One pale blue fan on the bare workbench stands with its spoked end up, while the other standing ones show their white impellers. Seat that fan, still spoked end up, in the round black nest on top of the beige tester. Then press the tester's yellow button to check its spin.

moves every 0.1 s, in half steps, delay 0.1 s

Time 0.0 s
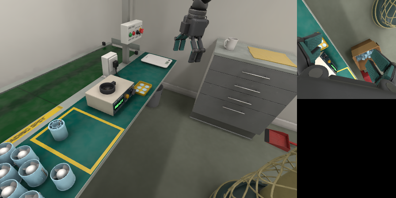C539 R546557402500600500536500407112e616416351

hold
R493500495500504500500
R481502490500508500500
R469504482500514500500
R462504478500518500500
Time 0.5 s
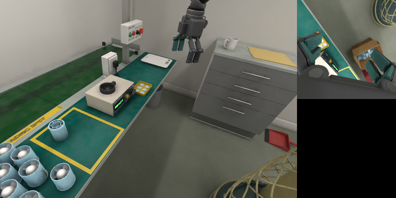C539 R543558401500600500532500405112e615417350

R455504476500520500500
R449506476500524500500
R444508472500526500500
R438508469500528500500e453528456
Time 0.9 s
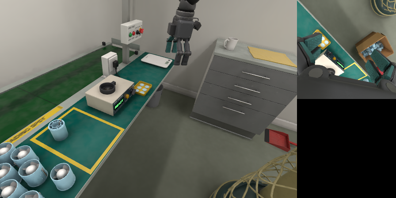C539 R533559395501600500515500401112e606420343

R436506466500530503500
R433506466500530503500
R430508466500532500500e446538451
R427512466500532500500
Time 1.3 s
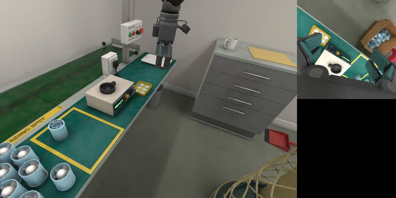C539 R518561388500600500492500400112e596427334

R426512461498532501500
R429508462500534503500e455544455
R429508464501532502500
R427508463500532500500
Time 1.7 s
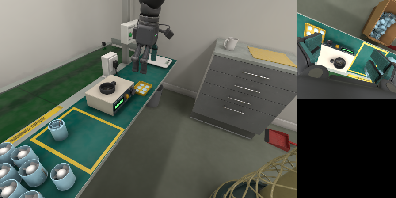C539 R502563380500600500466500406112e584437323

R430508466498532501500
R435508469500530503500e464544468
R441508469500526503500
R444508470500526500500
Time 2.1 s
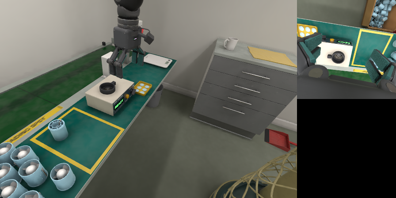C539 R486565373500600500445500417112e575448315

R449506476500524500500
R453506480500520503500
R462504481500518503500e481530487
R470504484498514501500
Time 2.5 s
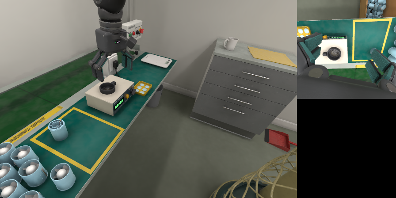C539 R475567367500600500431500428112e568456311

R481502490500508500500
R493500498500504500500
hold
R502498499
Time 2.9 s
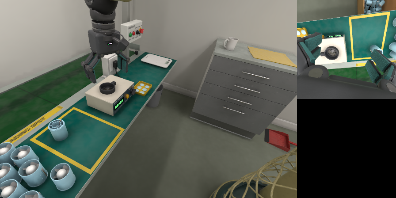C539 R471567366501600500427501432112e566460309

hold
hold
R489502494500502500500
R477504486500504500500
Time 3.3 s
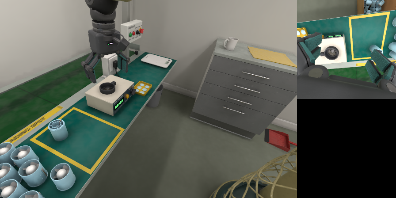C539 R471567365500600500427500432112e566460309

R467508478500504500500
R461510473500506500500
R454512472501508502500e478536490
R450512467500508503493
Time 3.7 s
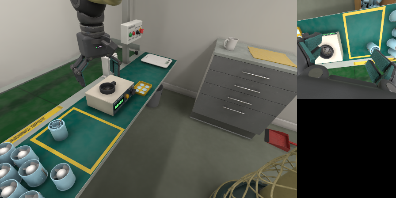C539 R463569360501600500424501435112e562465309

R446516463498508501500
R443520465500510500491e469550498
R440524462500510500500
R439526461498510501496
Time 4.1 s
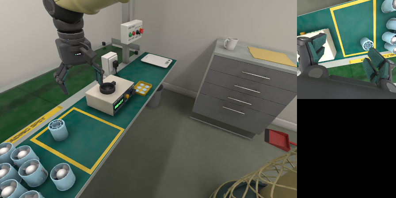C539 R451573353501600500419501441100e556475308

R439528464500510503500
R441534467500510503496e467566508
R445540468498510501500
R451546471498508501496
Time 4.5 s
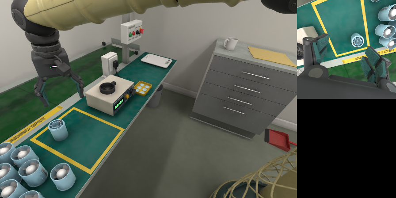C539 R437580345501600500415501447090e549488310

R462548478500506503500
R471550483500506503500
R481548487
R488546492
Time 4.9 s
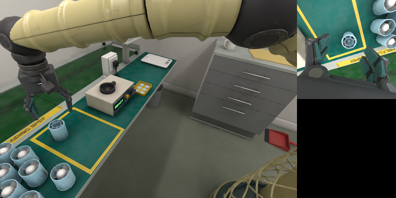C539 R429591340500600500413501452085e543502313

R495540497
R499530498500500500503
R502516499500500500503
R502504499498500501495
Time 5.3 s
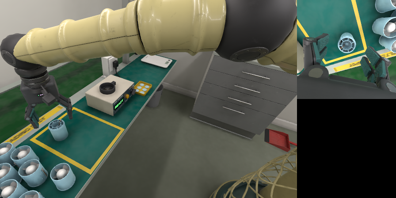C539 R428599339500600500412501452088e541508314

hold
hold
hold
hold
R502506499
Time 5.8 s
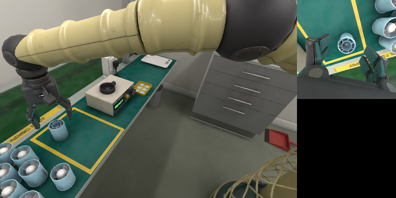C539 R428600339500600500412500452084e541508314

R502514499500498500496
R502522499e498518494
R500526500500500500493
R502530499
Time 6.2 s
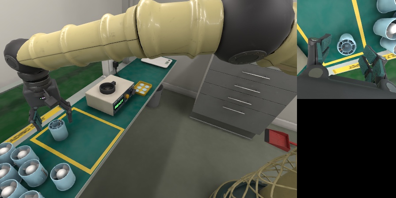C539 R428603339500600499413500451080e540510314

R502532499500500500497
R502532499
R500528500
R502522499
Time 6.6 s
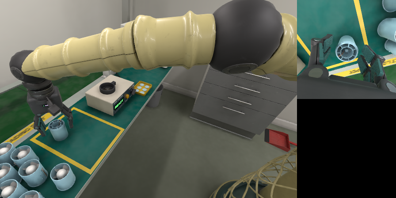C539 R428610339500600500413500451074e539514314

R502516499
R502510499
R502502499501500502503
R502498499501500502503
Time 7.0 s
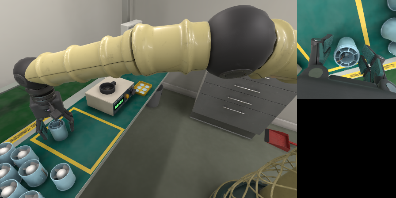C539 R428614339500600500413500451074e539517315

R502496499500500500486
hold
R500500500
hold
